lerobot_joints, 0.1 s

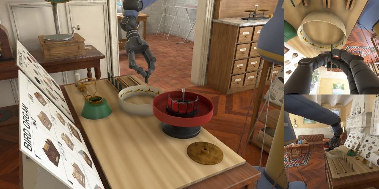R joints 92 58 -104 104 -46 31 -42, 727 -200 142, -8 71 -70, -99 -11 0, 0, tips 0 -10 176, 15 10 178, -15 9 177. Torso joints 736. Camera 1069 731 493, -30 -86 -42, -94 33 0
{"j1.pos": 91.9, "j2.pos": 58.3, "j3.pos": -103.9, "j4.pos": 104.4, "j5.pos": -45.7, "j6.pos": 31.4, "j7.pos": -42.3, "grip.pos": 0, "thumb_x.pos": 0.0, "thumb_y.pos": -10.3, "thumb_z.pos": 175.5, "index_x.pos": 15.2, "index_y.pos": 9.6, "index_z.pos": 178.0, "middle_x.pos": -15.2, "middle_y.pos": 9.4, "middle_z.pos": 177.3, "t1.pos": 736.2}

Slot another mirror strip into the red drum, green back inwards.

{"j1.pos": 90.0, "j2.pos": 57.3, "j3.pos": -101.2, "j4.pos": 108.1, "j5.pos": -43.3, "j6.pos": 29.0, "j7.pos": -37.6, "grip.pos": 0, "thumb_x.pos": 0.0, "thumb_y.pos": 17.7, "thumb_z.pos": 159.5, "index_x.pos": 15.2, "index_y.pos": -14.6, "index_z.pos": 165.7, "middle_x.pos": -15.2, "middle_y.pos": -11.2, "middle_z.pos": 166.4, "t1.pos": 736.3}
